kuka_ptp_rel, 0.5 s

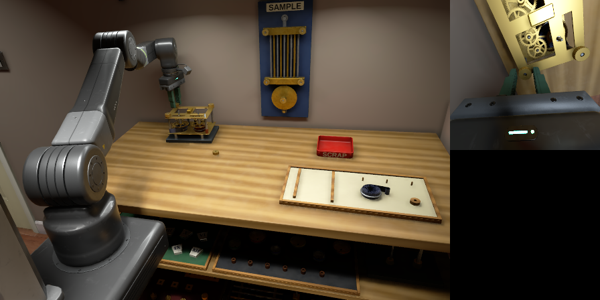R joints -14 75 18 0 86 -65, 817 117 124, 0 0 -100, -98 20 0, 30. Torso joints 533. Base. Camera -379 -474 592, 84 28 -47, 27 -96 -8

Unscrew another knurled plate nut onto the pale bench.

PTP_REL {A1 0.09, A2 0.53, A3 -1.13, A4 0.11, A5 1.11, A6 57.44}
